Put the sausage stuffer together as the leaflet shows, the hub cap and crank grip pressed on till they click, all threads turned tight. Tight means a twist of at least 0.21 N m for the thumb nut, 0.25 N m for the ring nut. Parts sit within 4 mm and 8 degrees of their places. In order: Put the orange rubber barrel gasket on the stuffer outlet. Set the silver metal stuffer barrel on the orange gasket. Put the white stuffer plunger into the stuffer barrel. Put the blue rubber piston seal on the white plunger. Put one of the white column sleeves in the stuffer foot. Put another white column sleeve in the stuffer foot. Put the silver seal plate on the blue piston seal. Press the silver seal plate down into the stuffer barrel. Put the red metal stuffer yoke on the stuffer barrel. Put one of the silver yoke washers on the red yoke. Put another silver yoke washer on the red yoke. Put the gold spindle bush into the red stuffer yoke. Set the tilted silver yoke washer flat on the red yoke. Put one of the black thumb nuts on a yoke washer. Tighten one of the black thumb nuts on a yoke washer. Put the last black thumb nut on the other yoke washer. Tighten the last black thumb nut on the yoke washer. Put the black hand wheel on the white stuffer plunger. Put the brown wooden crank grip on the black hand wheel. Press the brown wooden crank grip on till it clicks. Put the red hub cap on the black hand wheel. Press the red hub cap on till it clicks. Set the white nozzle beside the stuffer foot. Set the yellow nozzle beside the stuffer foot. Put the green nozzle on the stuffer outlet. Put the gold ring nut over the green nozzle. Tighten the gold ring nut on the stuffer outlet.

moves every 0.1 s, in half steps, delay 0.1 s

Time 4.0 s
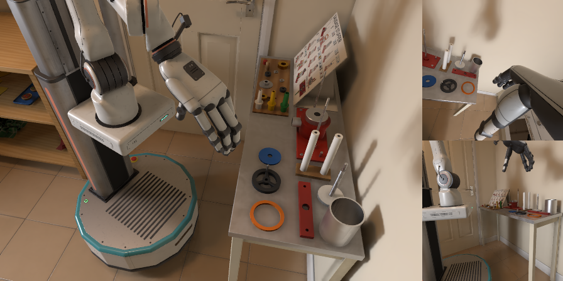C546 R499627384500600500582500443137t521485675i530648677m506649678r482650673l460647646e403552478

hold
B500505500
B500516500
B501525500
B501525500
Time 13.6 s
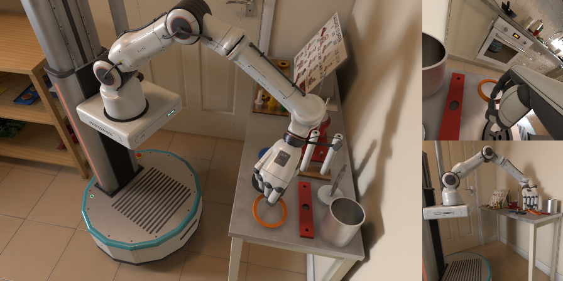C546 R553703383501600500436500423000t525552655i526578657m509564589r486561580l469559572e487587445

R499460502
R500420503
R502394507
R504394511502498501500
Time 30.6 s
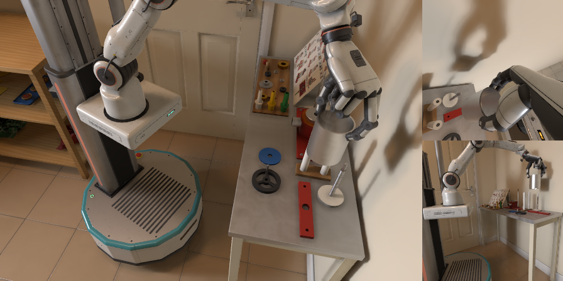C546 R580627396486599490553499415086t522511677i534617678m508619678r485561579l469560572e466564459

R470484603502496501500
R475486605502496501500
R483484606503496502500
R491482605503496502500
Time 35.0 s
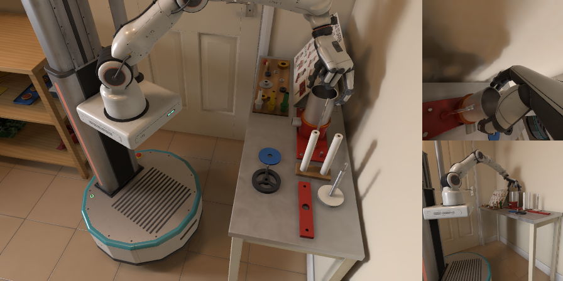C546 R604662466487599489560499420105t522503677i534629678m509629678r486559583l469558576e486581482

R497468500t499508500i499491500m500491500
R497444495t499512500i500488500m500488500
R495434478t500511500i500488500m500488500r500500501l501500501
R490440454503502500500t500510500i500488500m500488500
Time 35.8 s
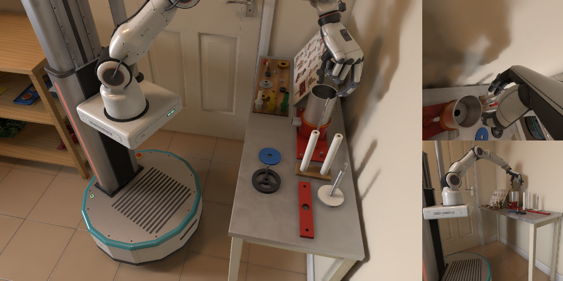C546 R601645449489599492558500419056t521525677i534602678m508603678r486557594l470555585e480574474

R475490396504506495500t500510500i500495500m500495500
R474498398505506494500t500511500i500495500m500495500
R476514397503506492500t500503499i500496499m500497499
R485524399502508491500t501517495i499488497m500488496r500501497l500501497
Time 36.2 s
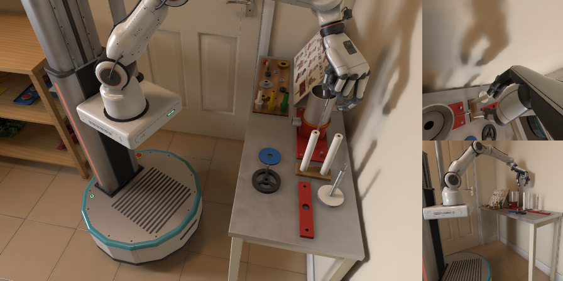C546 R597644427493600496555501417034t521538677i534592678m508593678r486557594l470555585e475570465

R496536402503506492500t500503500i500499500m501499500r500501500l501500500
R504538404502504494500t501509498i499498499m500497499r500500499l500500499
R510542403502506494500t499493502i501505501m500505502r500499502l500499502
R513542409t500496501l500500501
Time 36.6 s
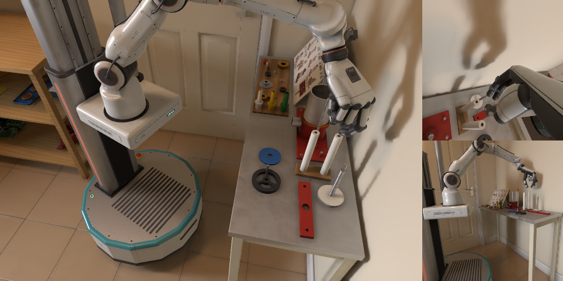C546 R597651408497600499552501415021t522546675i533588677m509588677r486558593l470556584e477572459

R515540420501504496500r500500501
R511534440499502494500t500499501i500501501
R505518468499502494500
R500504490
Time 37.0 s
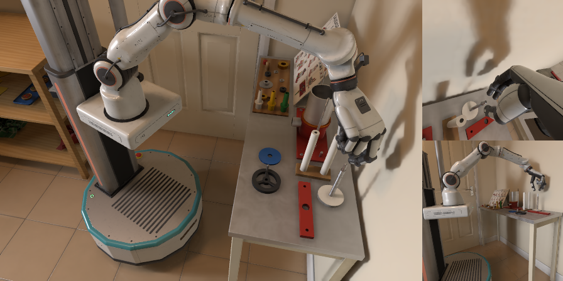C546 R600660390499600501550501413028t521542676i534591678m509591678r486557594l470555585e483580450

hold
R499498502
hold
hold
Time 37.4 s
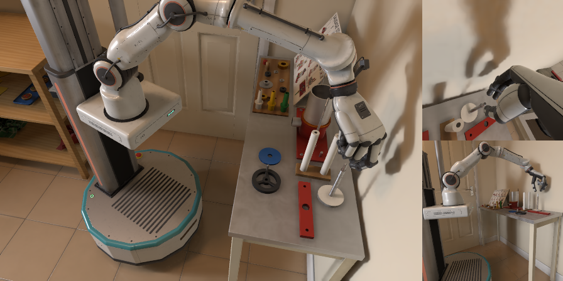C546 R600660390501600500549500413028t521542677i534591678m509591678r486557594l470556585e483580450

R497520500
R497542500
R497558500
R498554499
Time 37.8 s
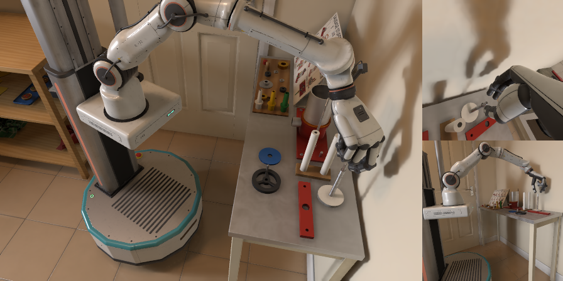C546 R600667390500600500550500413028t521542677i534591678m509591678r486557594l470556585e484582450

R497552500
R497546500
R497526500
hold
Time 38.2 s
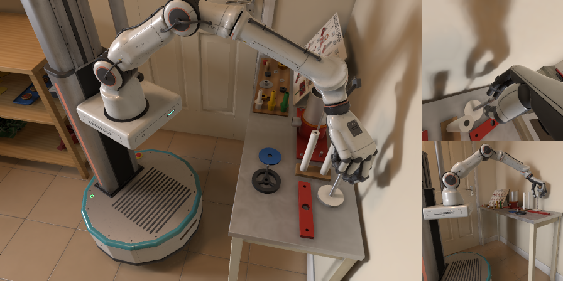C546 R601678390500600500549500413028t521542677i534591678m509591678r486557594l470556585e486584449

R497496500
Rt500504500i500497500m500497500
Rt500506500i500494500m500495500
Ri500494500m500495500
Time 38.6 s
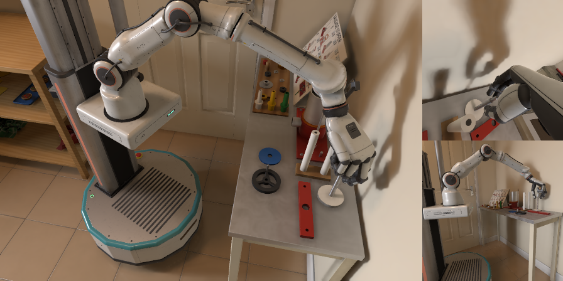C546 R601678390501600500549500413025t521544677i534589678m509590678r486557594l470556585e486584449

Rt500505500i500494500m500495500
Rt500505500i500494500m500495500
Rt500505500i500494500m500495500
Rt500500499i500494500m500495500
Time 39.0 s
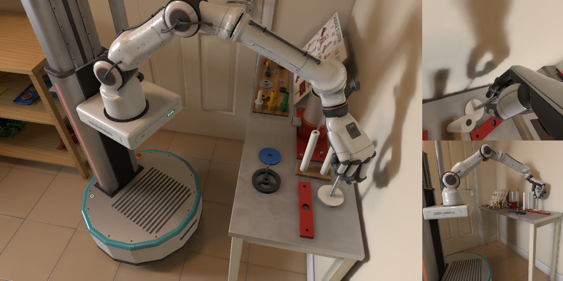C546 R601678390501600500549500413011t522550677i534581678m509583678r486557594l470556585e486584449

Rt500499500i500494500m500495500
Ri499499499m500495500
Ri499500499m500495500
Rt500504499i499496499m500499499r500500499
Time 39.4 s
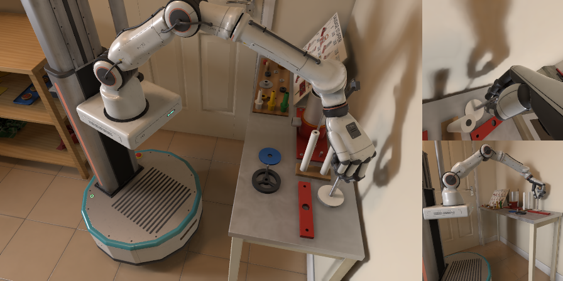C546 R601678390501600500549500413007t521549677i534577678m509576678r486557594l470556585e486584449

Rt501508498i499493499m500499499r500500496l501501497
Rt501510497i499492498m500498498l501501496
Rt501510497r500500496
R498494499t501511497i499493498m500496498r500500496l501501496
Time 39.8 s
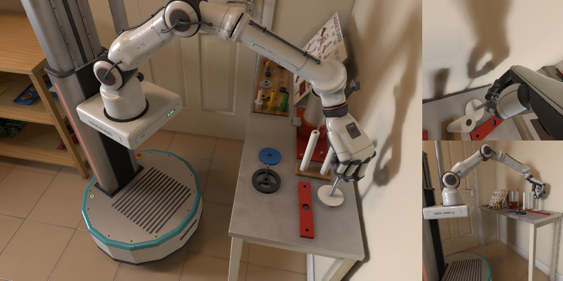C546 R601678390501600500549500413003t521551676i534575678m509575677r486557590l470556581e486584449

R498484499r500500496
R498472499t502509498r500501496l500501497
R497464500t502511497i498493497r500501496l500500497
R497466500t502512496i497492497m499495498r500501496l500501497
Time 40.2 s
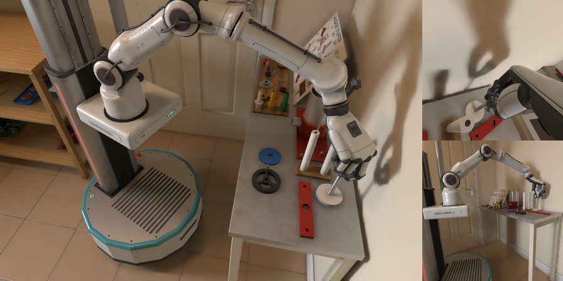C546 R601675390501600500549500413002t521552677i535574679m509575677r486557585l470558577e485583450

R497480500t502513496r500501496l500501497
Rl500501497
Ri498491497r499502498l500501498
hold
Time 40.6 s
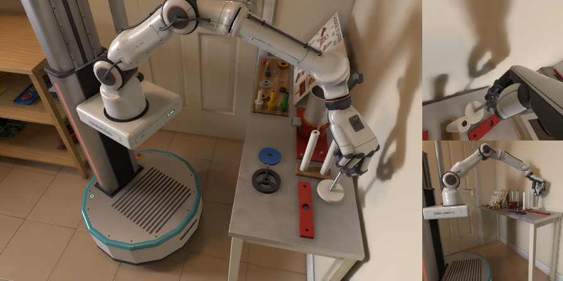C546 R601672390501600500549500413001t521552676i534574679m508575677r486558581l469559573e484582450

R498488499
R497454500r500502499
R496416502
R495390503
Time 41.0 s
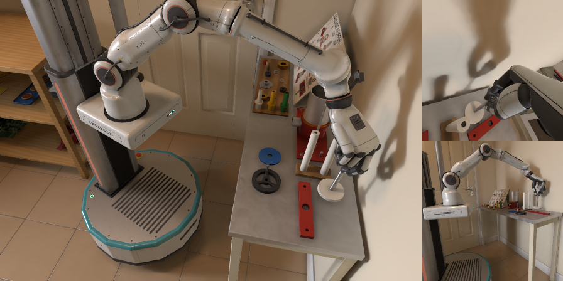C546 R601666390501600500549500413001t521552676i535573679m508575677r486561580l469559573e483580450

R493386505
R491386508
R487388513
R484388518
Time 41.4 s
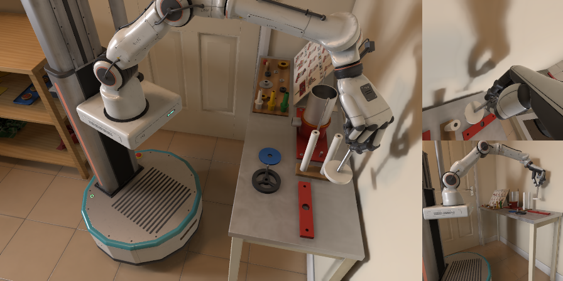C546 R599642391501600500549500413001t521552676i535573679m508575677r486561580l469559573e479576452

R479392524t503513496i497491496m500496498
R473396537500496500500
R468402551500494500500
R461424569500494500500
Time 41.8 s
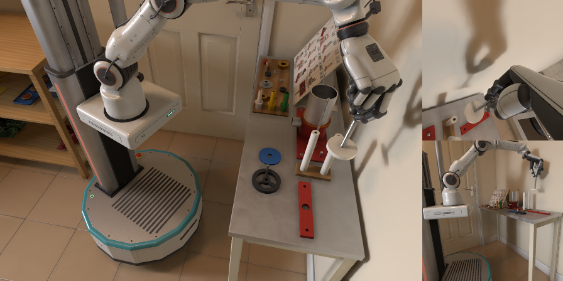C546 R595619398502600500551499414001t521552676i534573678m508575677r486561580l469559573e474570456

R460446583500492500500
R467466596500490500500
R481478605500490500500
R497490610500490500500
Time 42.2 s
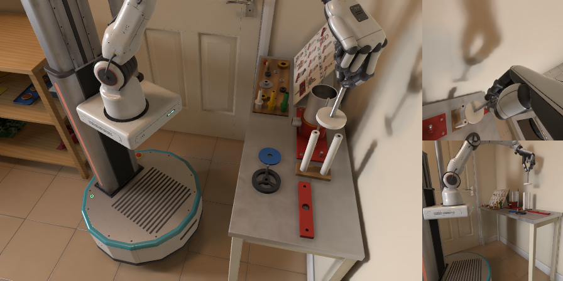C546 R588609417503600499556498417000t521552676i534573678m508575677r486561580l469559573e462561464

R511496613500488500500
R521498609501488498500
R530498605501488498500
R536498602501488498500
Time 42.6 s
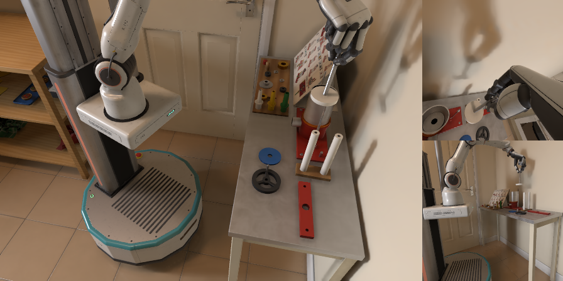C546 R591608438504600498562496422000t521552676i534573678m508575677r486561580l469559573e461560469

R540502598500488497500
R537520585501490496500
R531542568502492497500t504513496i497490496m500497499
R518560542
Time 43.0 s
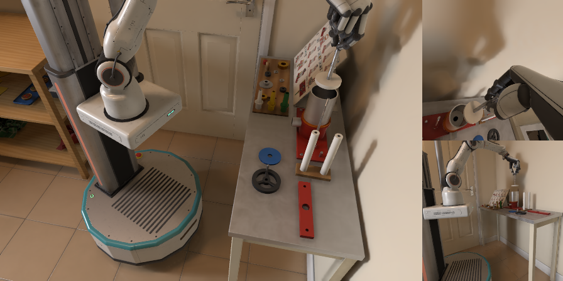C546 R600612461505600498569495427000t521552676i534573678m508575677r486561580l469559573e468564476

R507566521501498498500
R499540504
hold
hold
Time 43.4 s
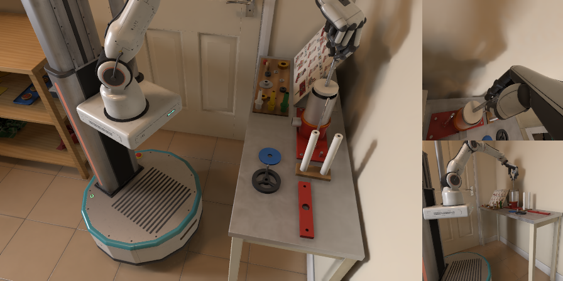C546 R602623466506600499570495428001t521552676i535573678m508575677r486561580l469559573e469565477

hold
hold
hold
hold
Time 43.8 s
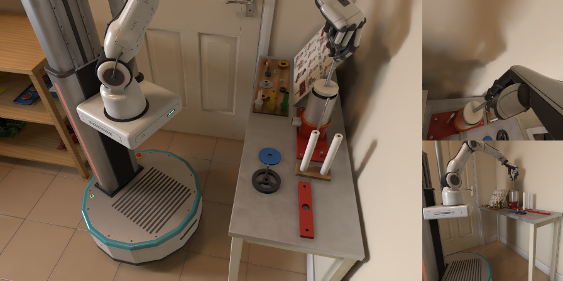C546 R602623466506600499570495428000t521552676i535573678m508575677r486561580l469559573e468565477

R497496498
hold
hold
hold
